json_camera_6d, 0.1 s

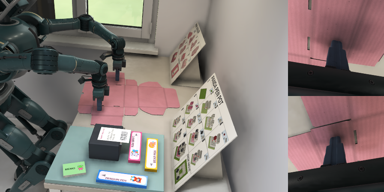R -211 56 1328, -8 86 51, -3 -51 86, 0. L -152 -100 1601, -7 86 50, -2 -50 86, 0. Base. Camera 1534, 8 -86 -51
{"right": {"position": [-0.211, 0.056, 1.328], "rotation": [-0.997, -0.049, -0.064, -0.030, -0.511, 0.859], "gripper": 0.000}, "left": {"position": [-0.152, -0.100, 1.601], "rotation": [-0.997, -0.052, -0.054, -0.021, -0.502, 0.865], "gripper": 0.000}, "base": [0.000, 0.000, 0.000]}

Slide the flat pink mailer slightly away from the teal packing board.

{"right": {"position": [-0.212, 0.060, 1.333], "rotation": [-0.996, -0.051, -0.068, -0.032, -0.517, 0.856], "gripper": 0.000}, "left": {"position": [-0.152, -0.096, 1.608], "rotation": [-0.997, -0.049, -0.056, -0.023, -0.509, 0.860], "gripper": 0.000}, "base": [0.000, 0.000, 0.000]}
